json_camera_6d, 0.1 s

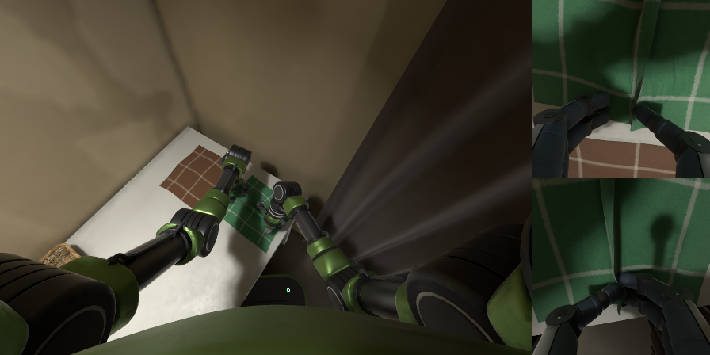R 35 195 963, 4 42 91, 61 -73 31, 0, tips 0 -6 142, 12 6 144, -12 6 144. L -126 68 1025, 6 40 92, -61 74 -28, 28, tips 0 24 145, 12 -21 146, -12 -21 146. Base. Head -3 62. Camera 1757, 0 -47 -88
{"right": {"position": [0.035, 0.195, 0.963], "rotation": [-0.795, -0.537, 0.282, 0.606, -0.732, 0.313], "gripper": 0.000, "thumb": [0.000, -0.006, 0.142], "index": [0.012, 0.006, 0.144], "middle": [-0.012, 0.006, 0.144]}, "left": {"position": [-0.126, 0.068, 1.025], "rotation": [0.792, 0.539, -0.285, -0.607, 0.743, -0.282], "gripper": 0.028, "thumb": [0.000, 0.024, 0.145], "index": [0.012, -0.021, 0.146], "middle": [-0.012, -0.021, 0.146]}, "base": [0.000, 0.000, 0.000], "head": [-0.052, 1.082]}

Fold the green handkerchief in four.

{"right": {"position": [0.035, 0.196, 0.965], "rotation": [-0.795, -0.536, 0.284, 0.605, -0.731, 0.314], "gripper": 0.000, "thumb": [0.000, 0.002, 0.138], "index": [0.012, -0.001, 0.141], "middle": [-0.012, 0.000, 0.141]}, "left": {"position": [-0.126, 0.070, 1.030], "rotation": [0.792, 0.538, -0.287, -0.610, 0.707, -0.358], "gripper": 0.037, "thumb": [0.000, 0.031, 0.146], "index": [0.012, -0.022, 0.146], "middle": [-0.012, -0.022, 0.146]}, "base": [0.000, 0.000, 0.000], "head": [-0.053, 1.082]}
